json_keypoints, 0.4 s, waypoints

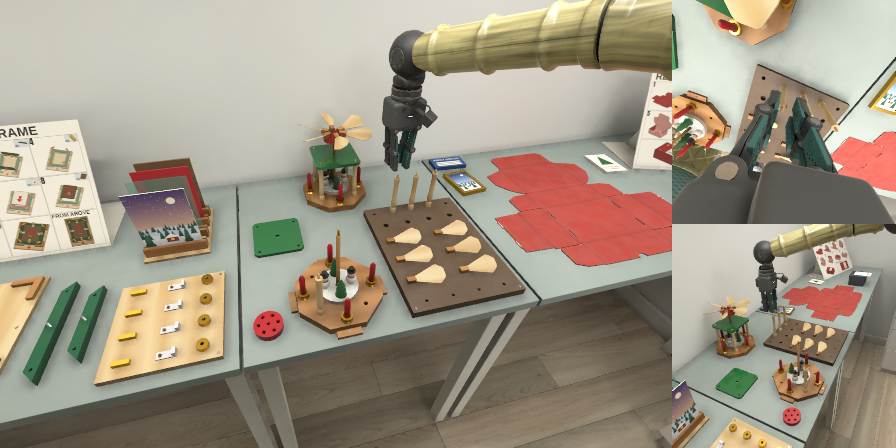R 852 -13 172, -1 0 -100, 49 -87 0, 19. Camera 133 14 575, 74 13 -66, 17 -99 0
{"arm": {"points": [852.7, -12.1, 291.8, 842.2, 4.3, 171.8, 861.5, -29.6, 171.8]}}

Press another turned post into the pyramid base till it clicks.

{"arm": {"points": [852.4, -11.6, 285.7, 842.6, 4.5, 165.6, 861.9, -29.4, 165.8]}}
